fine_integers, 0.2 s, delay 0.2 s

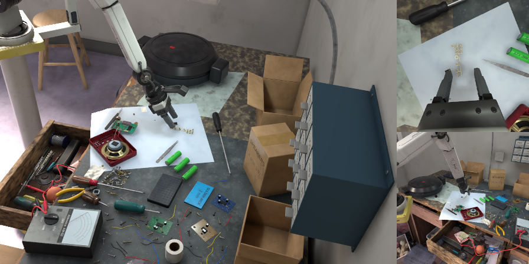R 530 365 52, 33 40 -85, 78 -63 1, 42. Camera 1425 -192 926, -60 45 -66, 54 84 8
53037,36521,5176,-25499,-12165,-7177,4200

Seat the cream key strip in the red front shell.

53375,37849,4252,-25471,-12116,-7087,2106
